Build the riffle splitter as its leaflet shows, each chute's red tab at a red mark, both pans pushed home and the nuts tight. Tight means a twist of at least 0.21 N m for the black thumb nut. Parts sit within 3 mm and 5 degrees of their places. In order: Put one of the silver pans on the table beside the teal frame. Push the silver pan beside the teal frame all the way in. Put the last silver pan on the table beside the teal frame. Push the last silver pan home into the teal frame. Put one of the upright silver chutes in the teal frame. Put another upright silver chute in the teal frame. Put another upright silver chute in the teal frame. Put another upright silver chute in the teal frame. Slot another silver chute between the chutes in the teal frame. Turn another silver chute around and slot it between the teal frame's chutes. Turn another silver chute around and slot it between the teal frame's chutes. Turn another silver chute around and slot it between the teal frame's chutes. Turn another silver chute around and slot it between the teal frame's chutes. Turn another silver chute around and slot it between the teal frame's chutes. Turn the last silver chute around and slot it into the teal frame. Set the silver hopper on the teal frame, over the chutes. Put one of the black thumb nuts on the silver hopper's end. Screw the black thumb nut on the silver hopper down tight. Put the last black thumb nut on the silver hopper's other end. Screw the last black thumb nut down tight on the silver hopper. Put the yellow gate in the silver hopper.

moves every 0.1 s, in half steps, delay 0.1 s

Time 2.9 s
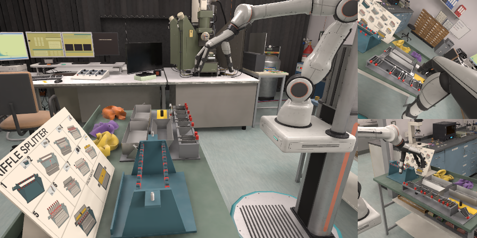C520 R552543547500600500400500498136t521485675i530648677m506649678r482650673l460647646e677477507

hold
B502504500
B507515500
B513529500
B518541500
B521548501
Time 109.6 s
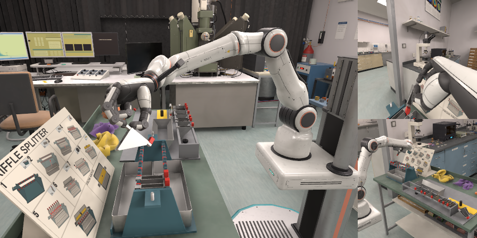C520 R474559386512570429420465452000t525555654i526584655m509563589r486561580l469560572e589508475

R541498478523492473500
R536500486525496472500
R527500494527500475500t502510495i501495499
R518500502529506479500
R514498507529512482500
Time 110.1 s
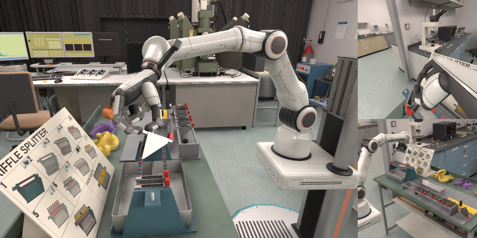C520 R484560382533578447417498445000t525555655i526584655m509563589r486561580l469560572e587510471

R508496512528516484500
R503494515527520487500
R496490519527522490500
R491488520525524491500
R488484522523526495500
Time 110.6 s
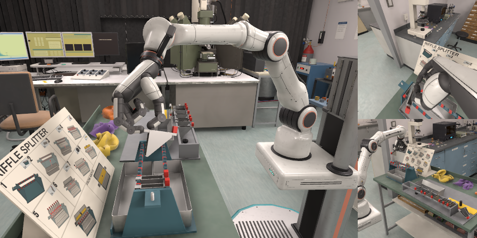C520 R485560386536585461409521464000t525556655i526585656m509563589r486561580l469560572e587511467

R486486523522528498500
R489486519521528499500
R491500515517524501500
R493526512510514501500
R497548509
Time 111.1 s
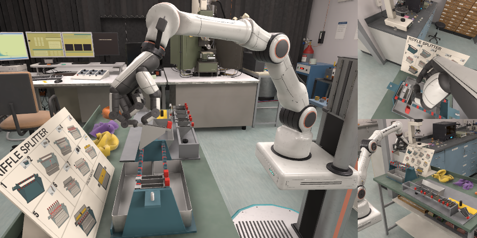C520 R480559391528590467404527492000t525556655i526585656m509563589r486561580l469560572e586512464

R500562507t502508495i500497500r500501499
R502558503
R504548502t501509494i500496499
R504532502t501510493i500495498
R504514502
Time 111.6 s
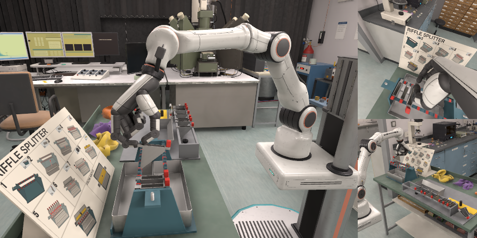C520 R480574392529590468404528493000t525556655i525585656m509563589r486561579l469560572e587511464

Rt502508495i501497500
R501498502t501507495i500497500m500501499
Rt501504497i500499500
R501498502502500499500m500500501r499500500
R499498503504500495500r499500501l501499501
